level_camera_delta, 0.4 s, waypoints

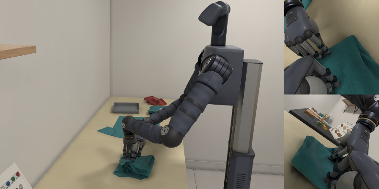R -1 702 1403, -15 88 -45, -29 -47 -83, 0, tips 13 46 123, 22 48 125, 4 49 125, -12 47 122, -28 49 109. L -33 688 1315, -5 95 -32, -13 -32 -94, 0, tips 16 -53 120, 24 -49 125, 6 -46 125, -12 -47 122, -28 -49 109. Base. Camera 726, 1 24 97, 100 -3 0

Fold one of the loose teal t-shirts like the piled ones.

R500500500t506524487i497483492m501493496r500500500l500500500 L489501482494502501501t502484491i495515493m499507495r500500500l500500500
